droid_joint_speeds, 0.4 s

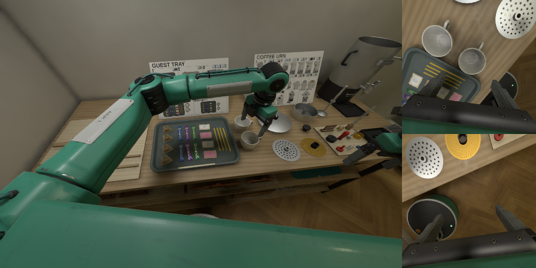R joints 73 98 -66 123 -84 94 -154, 379 -506 172, -1 0 -100, 0 -100 0, 110. L joints 87 -5 -83 78 85 -96 26, 535 -172 149, 0 0 -100, -84 -55 0, 96. Torso joints 496. Base. Camera 130 4 562, 63 6 -77, 9 -100 0

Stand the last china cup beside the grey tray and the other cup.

[0.00, 0.00, 0.00, 0.00, 0.00, 0.00, 0.00, 0.00, 0.04, 0.39, 0.13, 0.56, 0.11, -0.15, 0.17, 0.12, 0.000, 0.000, 0.000, 0.000]
